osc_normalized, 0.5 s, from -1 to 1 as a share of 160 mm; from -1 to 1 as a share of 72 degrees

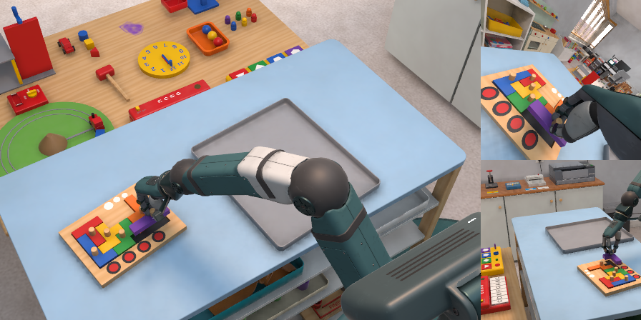R 648 118 83, 0 5 -100, 100 4 0, 6, tips 15 35 124, 23 55 125, 6 57 125. Base. Camera -84 586 1277, 44 -47 -77, -73 -69 0

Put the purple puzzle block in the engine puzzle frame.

[0.008, 0.009, -0.030, -0.024, -0.006, 0.035, 1.00, 0.000, 0.000, 0.000, 0.000, 0.000, 0.000, 0.000, 0.000, 0.000, 0.000, 0.000, 0.000]
